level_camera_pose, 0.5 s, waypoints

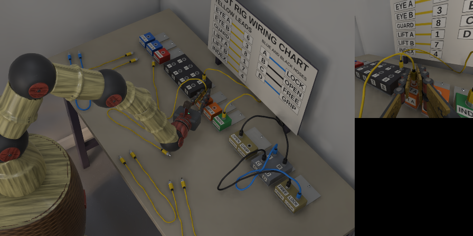R 113 1427 1272, 45 13 88, 89 -3 -45, 13. Base. Camera 1502, 1 78 63, 100 -1 0
R528857568545513588589497455013 B500500500

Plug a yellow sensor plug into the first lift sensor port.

R528861568545513588589498455000
